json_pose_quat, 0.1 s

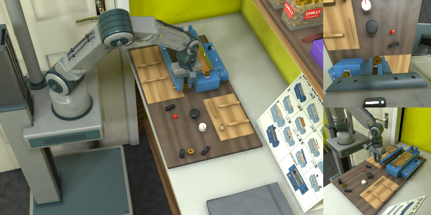R 517 -6 108, 0 0 -100, -99 -12 0, 24. Camera 217 -1179 1383, 11 64 -76, 98 -17 0
{"arm": {"position": [0.517, -0.006, 0.108], "rotation": [0.001, 0.749, -0.663, 0.000], "gripper": 0.024}}

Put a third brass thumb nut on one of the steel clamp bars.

{"arm": {"position": [0.532, 0.034, 0.116], "rotation": [0.001, 0.848, -0.530, 0.000], "gripper": 0.000}}
